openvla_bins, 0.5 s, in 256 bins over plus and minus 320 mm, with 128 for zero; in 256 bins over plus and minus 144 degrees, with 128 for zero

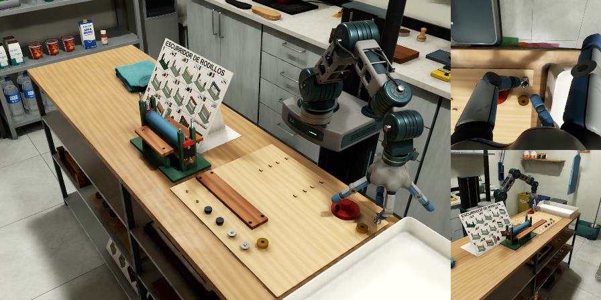R 425 157 1200, 0 82 57, -14 56 -82, 35, tips 0 -27 157, 124 0 138, 0 27 157, -124 0 138. Base. Camera 875, 0 -83 -56

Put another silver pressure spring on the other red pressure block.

128 132 132 128 128 128 55 128 128 128 128 128 128 128 128 128 128 128 128 128 128 128
